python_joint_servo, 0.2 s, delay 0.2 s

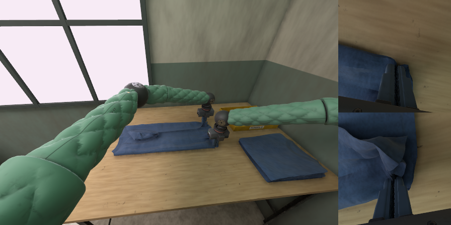R joints 101 44 -123 112 86 -63 53, 699 -208 18, 1 0 -100, 24 -97 0, 3. L joints 88 3 -109 61 98 -72 71, 910 -156 18, 0 -1 -100, 24 -97 1, 3. Torso joints 657. Base. Head 8 35. Camera 153 7 632, 81 11 -58, 14 -99 -1
right.servo_j([1.756, 0.771, -2.153, 1.962, 1.505, -1.100, 0.933])
right.gripper.move(0.003)
left.servo_j([1.543, 0.046, -1.899, 1.066, 1.709, -1.256, 1.247])
left.gripper.move(0.003)
torso.move(0.657)
base.move(0.000, 0.000, 0.000)
head.move(0.138, 0.610)

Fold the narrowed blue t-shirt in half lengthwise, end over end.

right.servo_j([1.799, 0.724, -2.132, 1.998, 1.532, -1.149, 1.003])
right.gripper.move(0.006)
left.servo_j([1.586, 0.139, -1.877, 1.191, 1.704, -1.260, 1.269])
left.gripper.move(0.005)
